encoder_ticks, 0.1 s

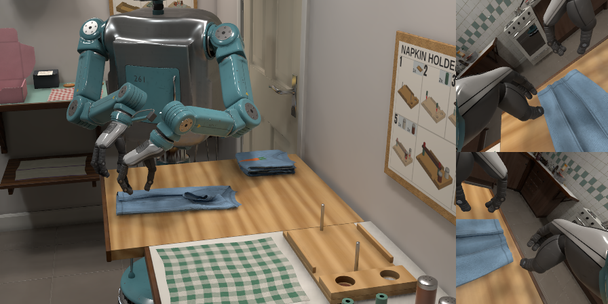R joints 47 -6 -58 92 -8 -106 80, 491 42 77, 7 9 -99, 91 -41 3, 31, tips 15 24 124, 21 70 125, 4 70 125. L joints 50 25 -29 79 63 -77 -31, 572 168 76, -5 -6 -100, -58 81 -3, 30, tips 15 -24 124, 21 -70 126, 4 -69 126. Torso joints 310. Base. Camera 1860 886 684, -89 -32 -33, -34 94 -1
2578,1979,1384,3091,1961,839,2958,31,15,24,124,21,70,125,4,70,125,2617,2332,1721,2944,2760,1170,1701,30,15,-24,124,21,-70,126,4,-69,126,310,0,0,2048

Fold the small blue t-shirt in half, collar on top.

2611,1947,1356,3034,1980,817,3039,30,15,24,124,21,70,125,4,70,125,2659,2305,1703,2868,2799,1142,1610,31,15,-24,125,21,-70,126,4,-69,126,309,0,0,2048
